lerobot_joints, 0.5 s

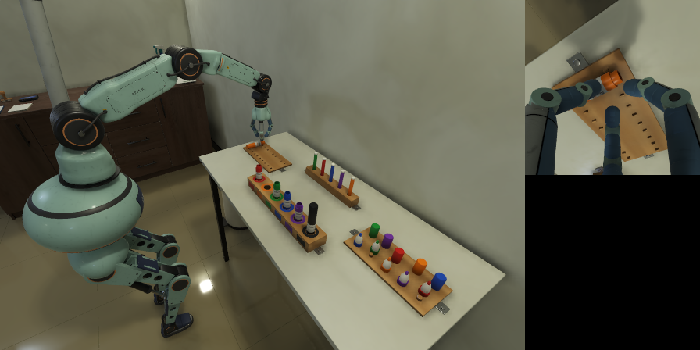R joints -9 56 52 -2 63 69, 641 101 60, 0 -1 -100, 50 -87 0, 30, tips 0 -23 147, 20 11 147, -20 11 147. Torso joints 252. Base. Camera 103 -866 609, 40 71 -58, 87 -50 -2
{"j1.pos": -8.8, "j2.pos": 56.3, "j3.pos": 52.3, "j4.pos": -1.8, "j5.pos": 62.7, "j6.pos": 69.4, "grip.pos": 21, "thumb_x.pos": 0.0, "thumb_y.pos": -22.9, "thumb_z.pos": 146.9, "index_x.pos": 19.9, "index_y.pos": 11.2, "index_z.pos": 146.8, "middle_x.pos": -19.7, "middle_y.pos": 11.5, "middle_z.pos": 146.7, "t1.pos": 251.7, "forward.pos": 0.0, "left.pos": 0.0, "turn_left.pos": 0.0}

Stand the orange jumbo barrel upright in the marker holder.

{"j1.pos": -8.8, "j2.pos": 56.9, "j3.pos": 51.4, "j4.pos": -1.3, "j5.pos": 62.9, "j6.pos": 69.4, "grip.pos": 21, "thumb_x.pos": 0.0, "thumb_y.pos": -23.1, "thumb_z.pos": 147.1, "index_x.pos": 20.2, "index_y.pos": 11.3, "index_z.pos": 147.0, "middle_x.pos": -20.0, "middle_y.pos": 11.6, "middle_z.pos": 146.8, "t1.pos": 251.7, "forward.pos": 0.0, "left.pos": -0.1, "turn_left.pos": 0.0}
